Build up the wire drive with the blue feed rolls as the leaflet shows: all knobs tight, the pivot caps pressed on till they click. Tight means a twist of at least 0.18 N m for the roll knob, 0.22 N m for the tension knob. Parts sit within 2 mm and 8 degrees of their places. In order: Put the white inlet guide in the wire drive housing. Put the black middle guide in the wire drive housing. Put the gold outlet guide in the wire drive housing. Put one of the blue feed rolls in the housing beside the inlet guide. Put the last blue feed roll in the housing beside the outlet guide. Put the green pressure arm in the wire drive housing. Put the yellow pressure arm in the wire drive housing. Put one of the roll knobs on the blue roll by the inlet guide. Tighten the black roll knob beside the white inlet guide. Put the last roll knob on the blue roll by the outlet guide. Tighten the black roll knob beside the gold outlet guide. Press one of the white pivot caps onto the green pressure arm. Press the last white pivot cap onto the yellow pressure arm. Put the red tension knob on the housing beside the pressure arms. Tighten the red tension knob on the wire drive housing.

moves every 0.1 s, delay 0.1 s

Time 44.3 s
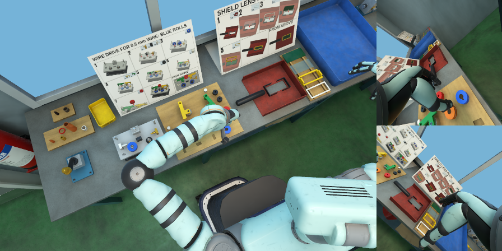C572 R632658339500600500458500591080t513490603i518589604m503589605e692662294 L538717326499600500419499442028t513489604i513433605m505463562e461662268

L501534499e503520505
L499525498
L499512498
L499503499
hold
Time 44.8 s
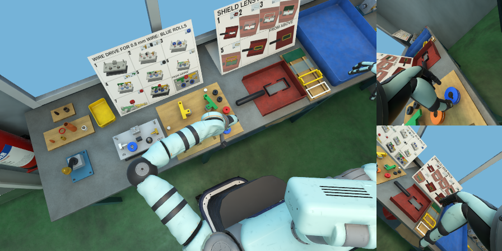C572 R632658339500600500458500591080t513490603i518589604m503589605e692662294 L539730327500600500418500442028t513489604i513433605m505463562e462671271

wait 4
L499498498
hold
L499498499
hold
hold
L500507498500501500500
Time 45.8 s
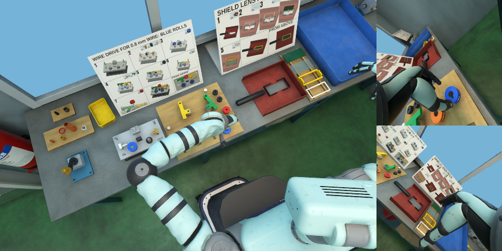C572 R632658339500600500458500591080t513490603i518589604m503589605e692662294 L539730327500600500418500442028t513489604i513433605m505463562e462671271

L500516497
L499518498
L499515498
L500509498
hold
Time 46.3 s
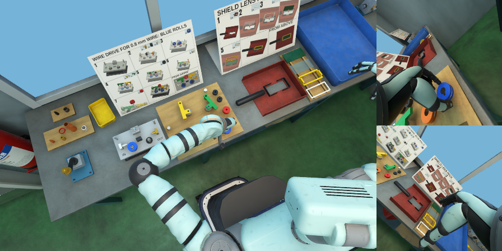C572 R632658339500600500458500591080t513490603i518589604m503589605e692662294 L539738326500600500418500443028t513489604i513433605m505463562e462676271

hold
L500498498499500500500t500497500i500503500
Lt500495500i500505500
Lt500495500i500505500
Lt500495500i500505500
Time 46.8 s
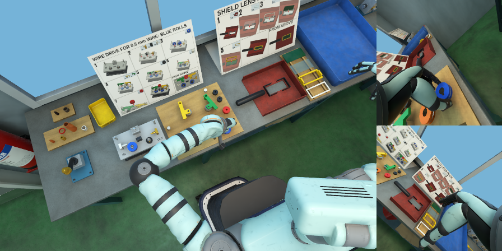C572 R632658339500600500458500591080t513490603i518589604m503589605e692662294 L539739326500600499418500443024t513486604i513436605m505463562e463677271

Lt500497500
Lt500490498i501511498m500500498
L499499499t501482496i502518495m500500497
Lt502480495i503520494
Lt502479495i503521494m500500497
L500496499m500500497
L500487499
L499475498m500500497
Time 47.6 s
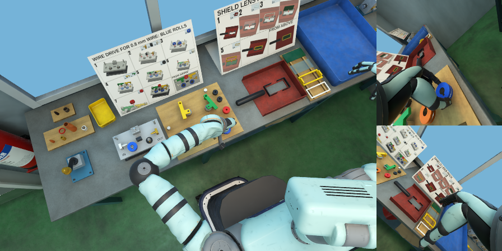C572 R632658339500600500458500591080t513490603i518589604m503589605e692662294 L539738326500600499418499443020t513484604i514439605m505463558e463677271

L499465498
L499458498
L496456498500498500500m500500498
L490457497500495500500
L477461494500489500500
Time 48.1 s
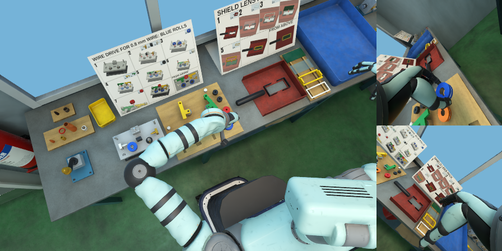C572 R632658339500600500458500591080t513490603i518589604m503589605e692662294 L538720326500600499419500442020t513484604i514439605m505463555e461665269

L464468492500482499500m500499498
L453480490500477500500
L447491488500473500500
L444497488500471500500e482489460
L444499488500471500500e485489460
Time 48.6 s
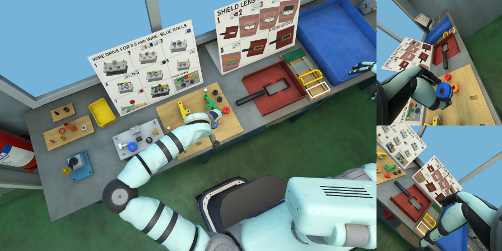C572 R632658339500600500458500591080t513490603i518589604m503589605e692662294 L518707322501600500444500417021t513484604i514439605m505462552e451654252

L444499488499471500500
L444499488499471501500
L443500488500471501500
L443499488500471501500
L443500488499471501500
